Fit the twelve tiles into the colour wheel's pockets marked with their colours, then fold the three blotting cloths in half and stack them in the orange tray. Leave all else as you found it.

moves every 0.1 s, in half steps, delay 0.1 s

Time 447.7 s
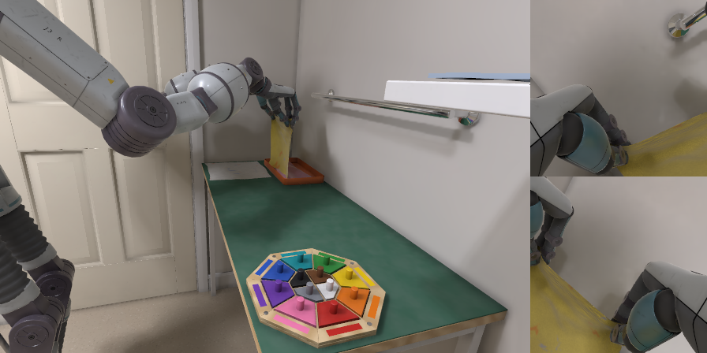C518 R524535530534591522577459549000t520550653i527565655m506562654e436522403 L512535577538591516416541464000t522449654i533436655m507440654e364532531

R516524505500500496500 L514524505500498498500
R520528504502500496500 L521526506502500496500
R525528506504500494500e500500502 L523530506504500494500
R525528506506500494500 L523528506503500492500
R525528506506500494500 L523528506503500492500
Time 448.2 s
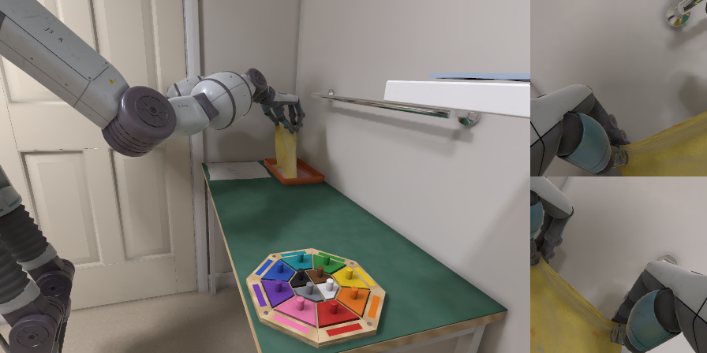C518 R529541531538589524575455548000t520550653i527565655m506562654e436522404 L517542578541590518418544464000t522449654i533436655m507440654e366532529

R523528506504500494500 L523526506504500494500
R523528506504500494500 L523528506504500494500
R523528506504500494500 L523528508503500492500
R525530506506500494500 L521530508503498492500
R525528506505500492500 L521528508504498494500
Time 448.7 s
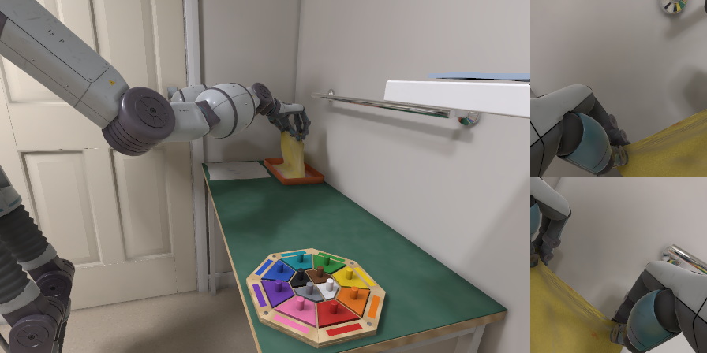C518 R535549533543586527573450546000t520550653i527565655m506562654e434523407 L523549580547586520421551466000t522449654i533436655m507440654e369532527

R525530506503500492500 L523528506504500494500
R523528506504500494500 L523528506504500494500
R525528506504500494500 L523530506503500492500
R525528506506500494500 L523530506503500492500
R525528506506500494500 L523528508504500494500
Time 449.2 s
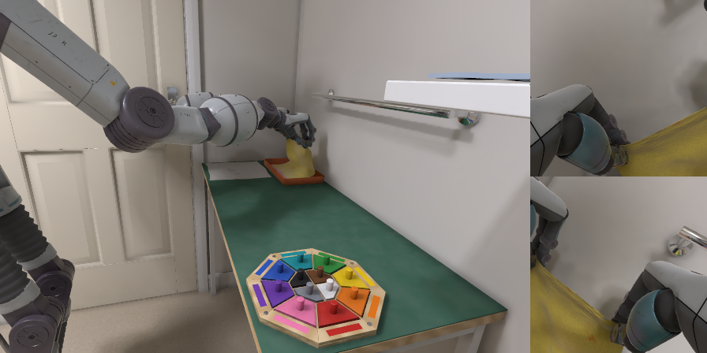C518 R542556535548583530570444545000t520549653i527565655m506562654e432522412 L530556582552583522424556467000t522449654i533436655m507440654e373531525

R525528506504500494500e494492527 L521528508504500494500
R520524504504500494500e498490524 L518524505502500494500
R514518503e499490518 L514518503502498494500
R510512501502500496500e503492510 L510510503
R506508502e506494504 L504510502
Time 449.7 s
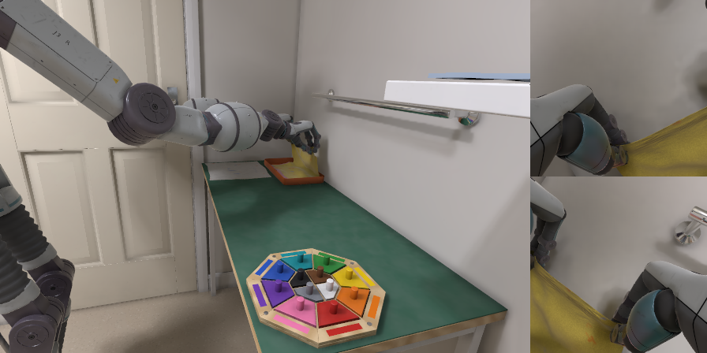C518 R548562537551579532567439543000t520549653i527564655m506562654e431520418 L535562584556579524428561468000t522449654i533436655m507440654e378527524

Re504498500 L502506502502500500500
hold
hold
hold
hold
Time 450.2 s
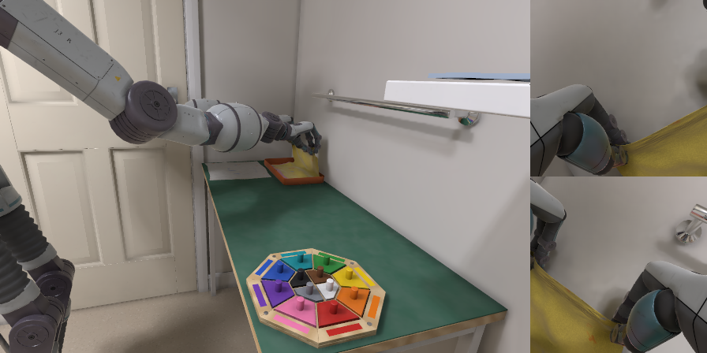C518 R548563537552579533566438543000t520549653i527564655m506562654e432519419 L536563584556579525428562469000t522449654i533436655m507440654e379527523

hold
hold
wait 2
R498496498 L496496500
R496492498500500502500 L494492498498500502500
R490486497498502502500 L490486499
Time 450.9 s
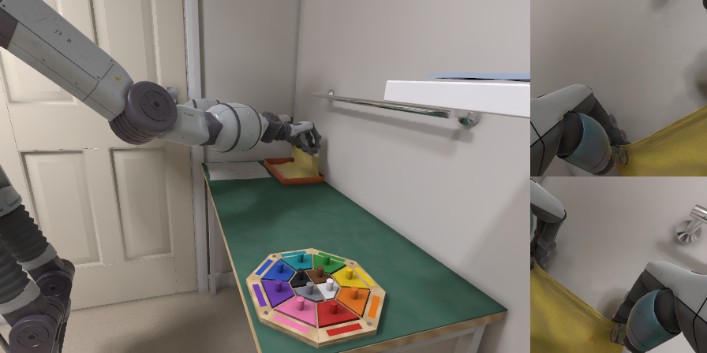C518 R548563537552579533566439543000t520549653i527564655m506562654e432520419 L535562584556579525428561469000t522449654i533436655m507440654e379527523

R486480495498502504500 L486482497498500504500
R479474494496500506500 L477476494498500506500
R475468492496500506500 L475466492496500506500
R473464490496500506500 L473462492496500506500
R471466492497498508500 L473466492497500508500
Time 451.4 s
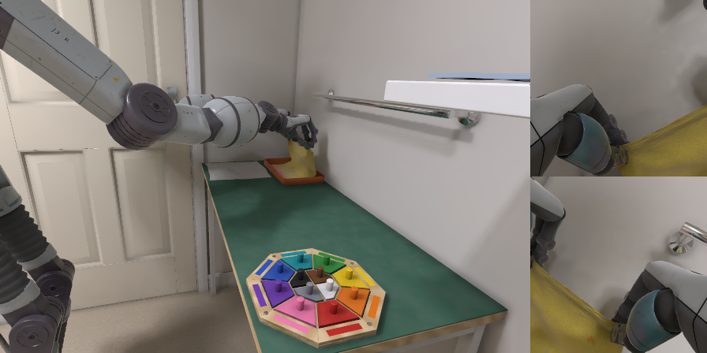C518 R543556535549582530569442543000t520549653i527564655m506562654e434521413 L530556582553582523425557467000t522449654i533436655m507440654e374530524

R473464492497498508500 L473466492497502508500
R473464492494500506500 L475464494496502506500
R471466492494500506500e514494477 L473466494496500506500
R471464492495500508500 L473466492497500508500
R473462492497500508500 L473462492497500508500
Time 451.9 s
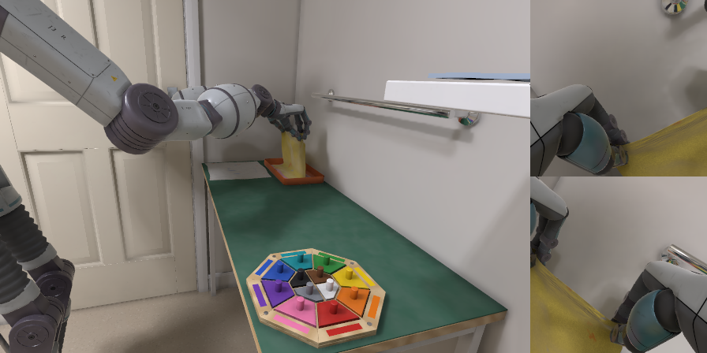C518 R535547533544586527573449546000t520550653i527565655m506562654e436521405 L522547580547586520421551466000t522449654i533436655m507440654e368532526

R473464492497500508500 L473464494497500508500
R473466492495500508500 L473466494497500508500
R473462494494500506500 L475464494497500508500
R473462494496500506500 L475462494496500506500
R475466492496500506500 L477464494496500506500
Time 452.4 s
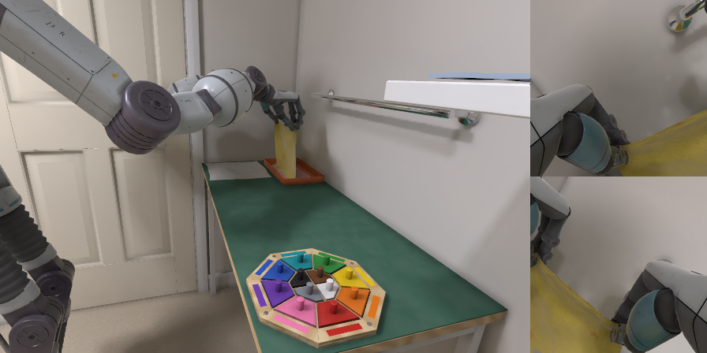C518 R527537531538589524576455548000t520550653i527565655m506562654e439520402 L515538578541589518418545464000t522449654i533436655m507440654e365533528

R479468494496500506500 L482466495496502506500
R484474495 L488472497
R490484499498500502500 L492484499498500504500
R494492498498500502500 L496492498
L500492500
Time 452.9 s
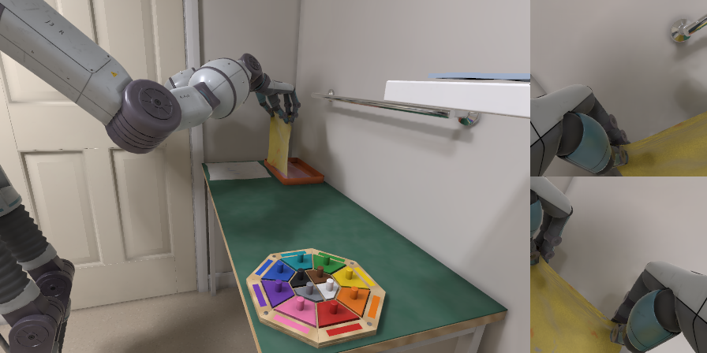C518 R522531529535591522577459548000t520550653i527565655m506562654e440519401 L511531577537591516416541464000t522449654i533436655m507440654e364532531

hold
hold
hold
hold
hold
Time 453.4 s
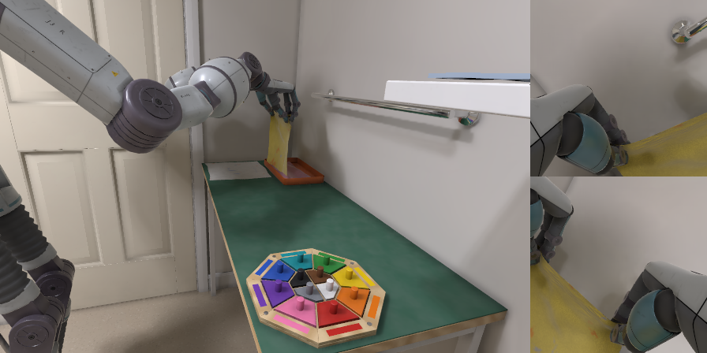C518 R522531529534591522577459548000t520550653i527565655m506562654e440519401 L511531577537591516416541464000t522449654i533436655m507440654e364532531

hold
hold
hold
hold
R500502500e506496498 L500502500
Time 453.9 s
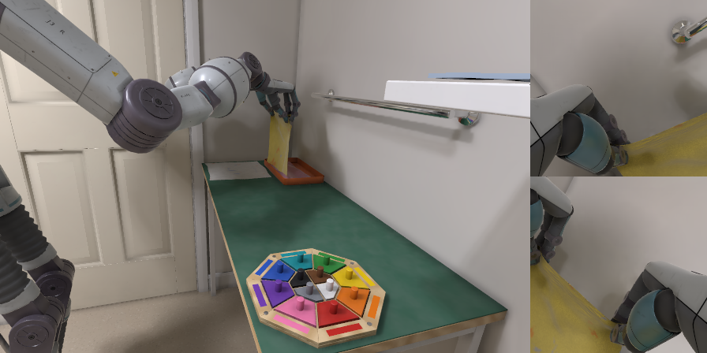C518 R522531529534591522577459548000t520550653i527565655m506562654e440519401 L511531577537591516416541464000t522449654i533436655m507440654e364532531

R500506500 L500506500
R502512500 L500514500
R502520500 L502520500
R502526502 L502526502
R504532502 L504530502502500500500
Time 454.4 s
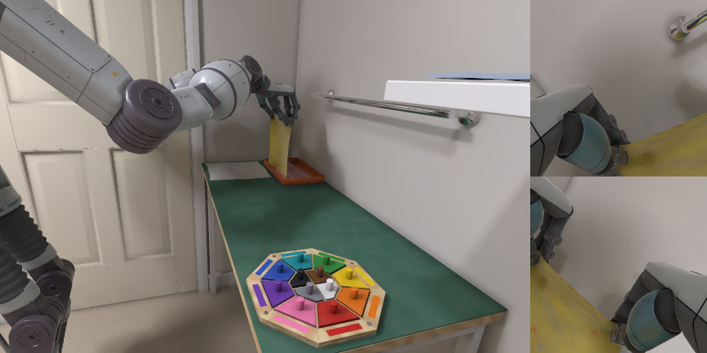C518 R523534529534591522577459548000t520550653i527565655m506562654e440519400 L511534577537591516416541464000t522449654i533436655m507440654e364532531

R508532503500500498500 L506534502
R514532503500500496500 L512532503502500498500
R518530505502500496500 L516528505502500496500
R520530504504500496500 L518528505502500494500
R520528504504500496500 L518528505504500494500
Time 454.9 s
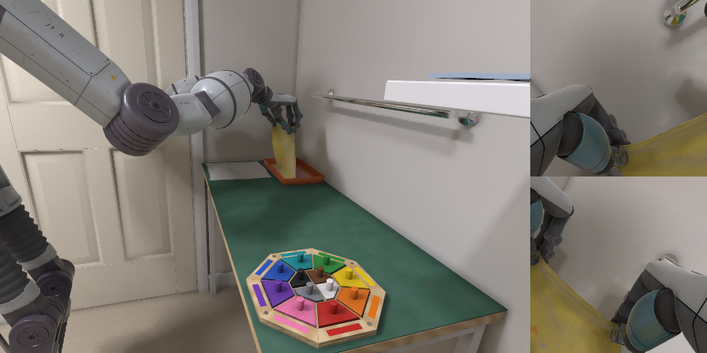C518 R526542531536590523576457548000t520550653i527565655m506562654e438521401 L514542578539590517417543464000t522449654i533436655m507440654e364533529

R520526504504500494500 L519528507504500494500
R521526506504500494500 L521526506504500494500
R521528506504500496500 L521528506502500494500
R521528506504500496500e499498508 L521528506502498494500
R520526504504500494500 L519528507504498494500
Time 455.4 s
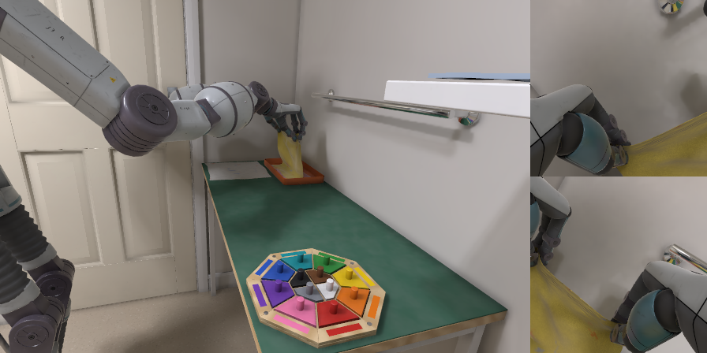C518 R532549532540588525575453547000t520550653i527565655m506562654e436522404 L520549579544588519419548465000t522449654i533436655m507440654e366533527

R520526504504500494500 L518528505504500494500
R520528504504500494500 L518528505504500494500
R521526506 L521526506502500494500
R521526506504500496500 L521526506502500494500
R522526504504500494500 L521526506504500494500
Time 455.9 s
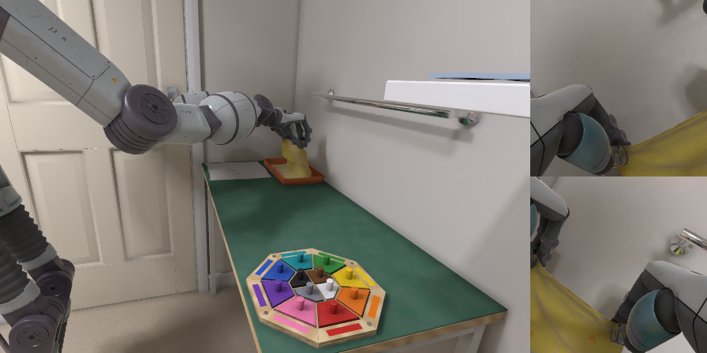C518 R538556534544585528572448546000t520550653i527565655m506562654e435521408 L525556581549585521422553466000t522449654i533436655m507440654e369532525

R520530504504500494500 L518530505504500496500
R523526506504500494500 L519528507502500496500
R523524506504500494500 L519524509502500494500
R516522505 L517522507504498494500
R512520503502500498500 L512520503
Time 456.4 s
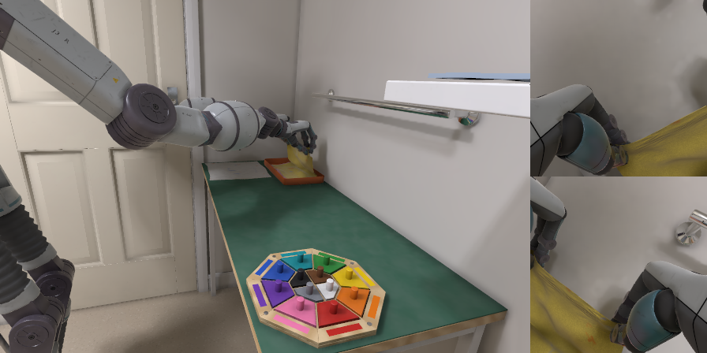C518 R544563536548582531569443544000t520549653i527564655m506562654e433521414 L531563583553582522425557468000t522449654i533436655m507440654e374530525

R508512501502500498500 L508512501502500498500
R504506500502500498500 L506504502
L502504502
R500502500
hold
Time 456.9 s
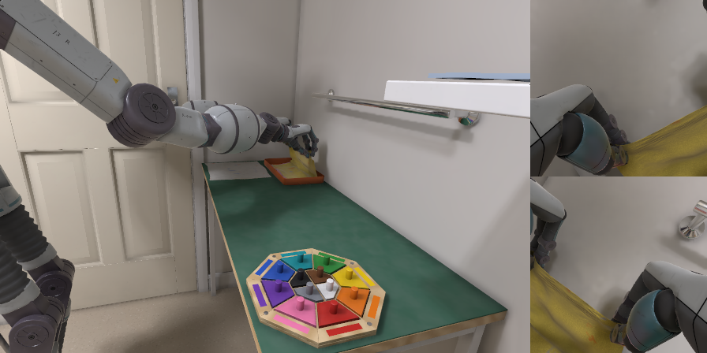C518 R545566536549581531569442543000t520549653i527564655m506562654e432521417 L532566583554581523425558468000t522449654i533436655m507440654e376529524

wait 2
R500502498 L498502500
R498506498 L496506498
R494512498 L492514499
R490518497498500502500 L490520497498500502500
R490522497 L486524497498500504500
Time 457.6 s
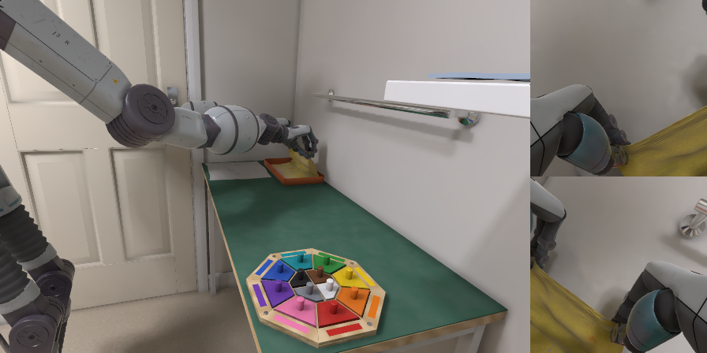C518 R545567536549581531569442543000t520549653i527564655m506562654e431521417 L532567583554581523425558468000t522449654i533436655m507440654e376529523

R490524497498500502500 L484524495498500504500
R486528495498500504500e498504496 L484530495
R486528495496500504500e500504494 L484530495498500504500
R488528495e496506496 L484526495498500504500
R486530495498500504500 L484528495498500504500
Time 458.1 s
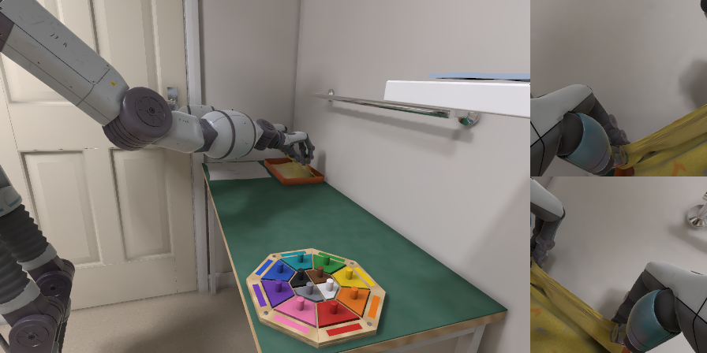C518 R541574535547583529570444545000t520550653i527565655m506562654e430523417 L528574582551583522424556467000t522449654i533436655m507440654e373531523

R484526495498500504500 L482528495498500504500
R482520495498500504500 L480522496498500504500
R481518493496500504500 L477518494498500504500
R481512493496500504500 L479512494498500504500
R486506497498500504500 L486506497498500504500
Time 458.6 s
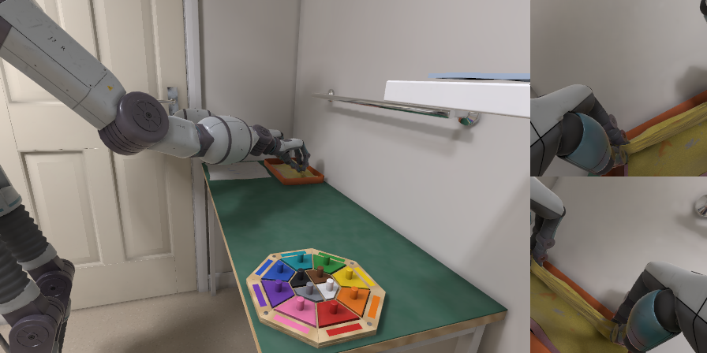C518 R537581533544585528572448546000t520550653i527565655m506562654e428525415 L522581580548585521421552466000t522449654i533436655m507440654e369534522

R490506499 L490504499
L496502500
hold
hold
hold
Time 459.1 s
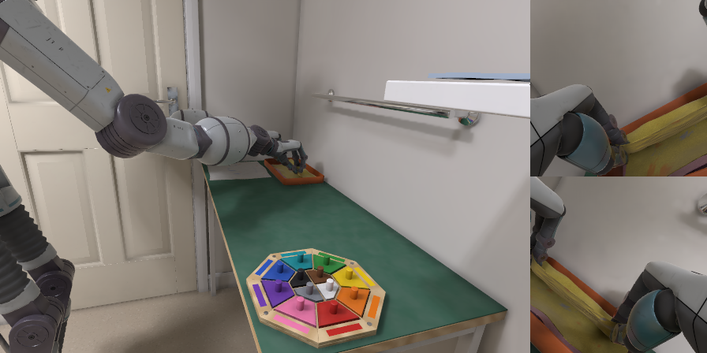C518 R535582533543586527573450546000t520550653i527565655m506562654e427526414 L520582579546586520421550466000t522449654i533436655m507440654e367535522

R500500498t504526489m500493496
R500498498t504517493i502487495m500499498 L500498500t502483493i497511495m500500498
R500496500t502499498i502504499m500511500 L500496500t500502498i497495499m499488500
R500494500t501487500i502515500m500512500 L498494500t500515500i499485500m499480502
R498494500t501485500i501517499m500518501 L498494500t500518500i498484500m500482501
R498496498t501486501i501514500 Lt500516501i499486500m500489501
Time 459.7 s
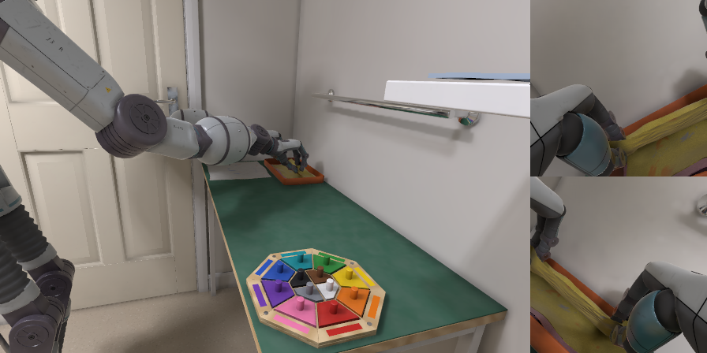C518 R535581533543586527573450546002t521547652i529569655m506570654e427526413 L520581579546586520421550466002t521452652i531431655m506429654e366535522

R500496500t500494501i501505500m500507501 L500496500t500506500i499494499
R500496500t500499500i500501500 L500496500i500499499m500499500
R496494500 L496494498t500499500
R490496497498500502500 L490494497498500502500
R481490493 L479490494
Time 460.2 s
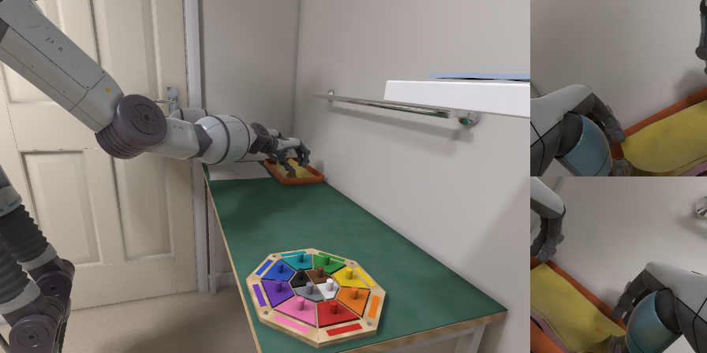C518 R534580533543586527573450546027t521535653i530581655m506582655e427526412 L520580579546586520421550466027t521466653i530418654m506419654e366536522

R473482492498500504500 L473484492498500504500
R467482492496500504500 L469482490498500504500
R469480492496500504500 L471478490498500504500
R471482492 L471482490496500504500
R471482492498500504500 L471482492496500504500
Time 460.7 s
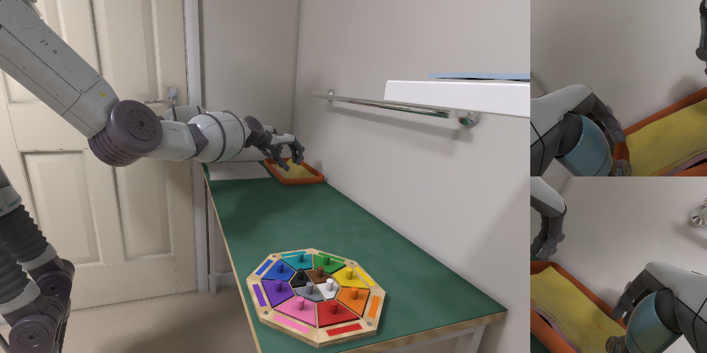C518 R527576531540588525575453547026t521535653i530581654m506582655e427529406 L512576577543588519419547465027t521465653i530418654m506419654e359539522

R471480492496500504500e504504476 L471480492498500504500
R471480492496500504500 L471480492498500504500
R469480492498500504500 L471480490498500504500
R469480492498500504500 L471480492498500504500
R471478492496500504500 L471478492498500504500
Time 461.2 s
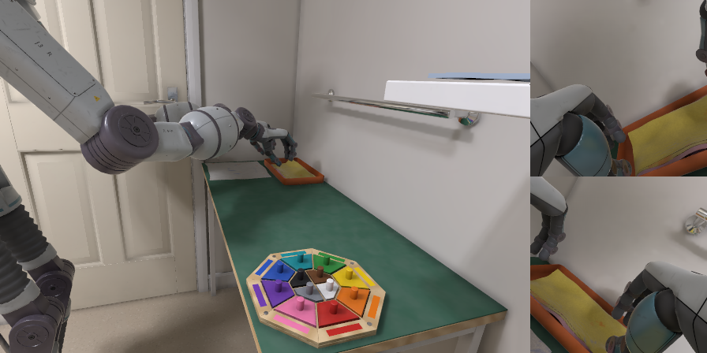C518 R519571528537590523576456548026t521535653i530581654m506582655e426531400 L505571575540590517418544464027t521465653i530418654m506419654e352542522

R473480492 L473480492498500504500
R482484495498500504500 L482484495498500504500
R488492497 L488490497
hold
hold
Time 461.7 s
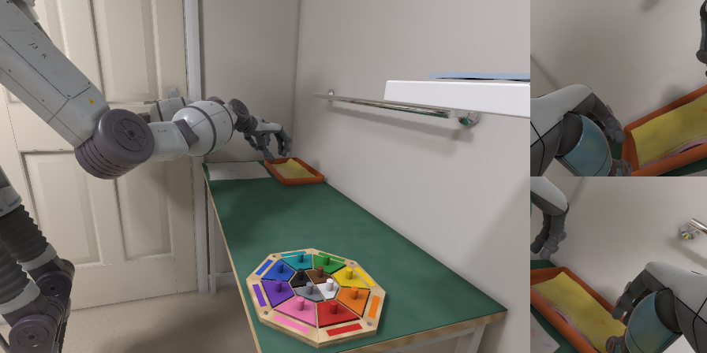C518 R513566527534591521577459549026t521535653i530581654m506582655e425533397 L498566573537591516416541463027t521465653i530418654m506419654e347543523

hold
R500498500
Re508494495
Re523484488
Re537472483
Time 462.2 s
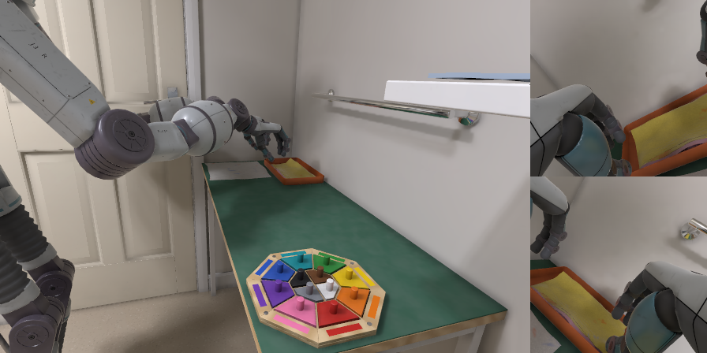C518 R513566526534592521578460549026t521535653i530581654m506582655e426532397 L498566573537591516416540463027t521465653i530418654m506419654e347543523

Re545466481
Re547464480
Rt500499500i500501500e545464483 Lt500502500i500499500m500499500
R498500494t500495500i500504500m500504499e529474482 L498500498t500505500i500495500m500495500
R493498488500498500500t500492500i500508500m500508499e510490479 L498498496500500502500t500508500i500492500m500492500
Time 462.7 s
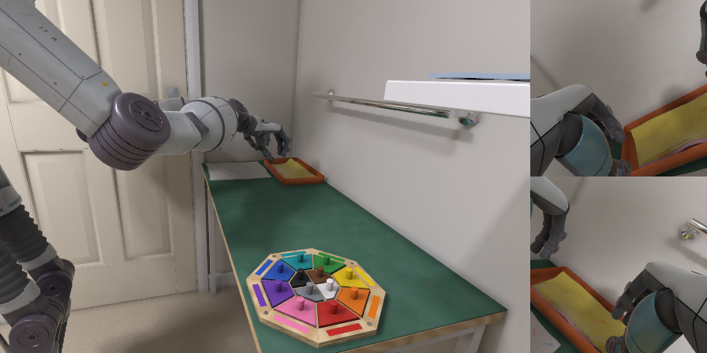C518 R513566527534591521577459549027t521535653i530582654m506582655e437524392 L498566573537591516416540463027t521466653i530418654m506418654e347543523

R478504478502496498500t500489500i500510500m500510500e495508466 L495502490498502504500t500510500i500490500m500490500
R467508464504496496500t500489500i500511500m500511500e488518449 L493506486498502504500t500511500i500489500m500489500
R460506453506494496500t500489500i500511500m500511500 L491504483498502504500t500512500i500489500m500489500
R456502447506492494500t500492500m500508500 L490504477498502506500t500512500i500489500m500489500
R451506442506492494500 L490504477497502508500t500512500i500489500m500489500
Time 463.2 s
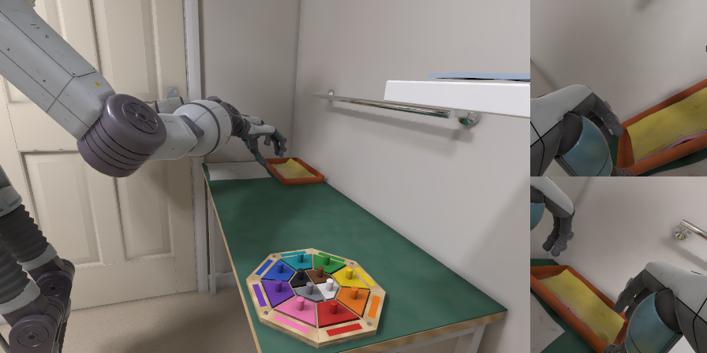C518 R507567520536590525575456550055t521521653i530596655m506596654e436526381 L497567570535593515415538464056t521480653i530404654m506404654e346544522

R449510442506492494500 L490506477497502508500t500511500i500489500m500489500
R450508444506494494500e472516422 L490506479496504506500t500511500i500489500m500489500
R450508444506494494500 L490506477496504506500t500511500i500489500m500489500
R450508444506492494500 L490506477499502508500t500511500i500489500m500489500
R451508442506492494500 L490506477499502508500t501511500i500491500m500489500
